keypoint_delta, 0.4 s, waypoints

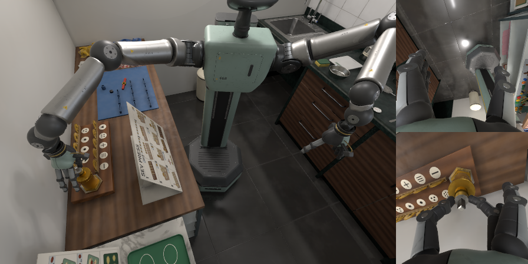R -463 739 359, 1 100 0, 5 0 -100, 23, tips 0 -22 145, 23 81 144, 0 19 146, -23 79 145. L 564 691 445, 0 100 0, -100 0 2, 126, tips 0 76 145, 23 -74 147, 0 -74 147, -23 -74 147. Base. Camera 1706, 3 79 61, 100 -4 0

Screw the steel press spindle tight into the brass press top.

R500500499514499482486500516t500509497i500498500m500487495r500499501 L500500500500500500500500500 B500500500
